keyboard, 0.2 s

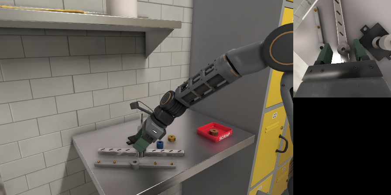R -27 347 596, -62 78 4, 5 -1 100, 60. Base. Camera 400, 0 29 96, 100 1 0

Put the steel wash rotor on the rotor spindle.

> a1 f16
